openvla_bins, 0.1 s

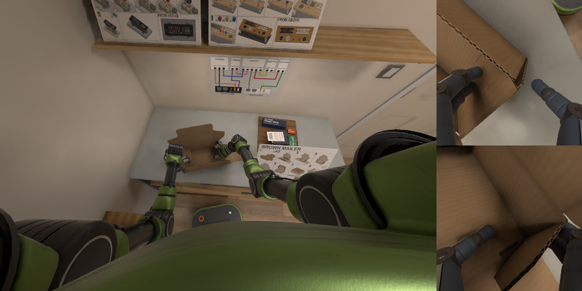R -36 27 1048, -64 -8 76, 27 -95 12, 54, tips 0 -29 143, 12 43 146, -12 43 147. L -229 136 960, 17 26 95, -68 73 -7, 71, tips 0 40 145, 12 -44 146, -12 -54 146. Base. Camera 965, 0 -47 -88

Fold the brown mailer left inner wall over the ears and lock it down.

128 128 128 128 128 128 118 128 128 128 128 128 128 128 128 128 128 124 130 129 129 137 128 128 128 128 128 128 128 128 128 128 128 128 128
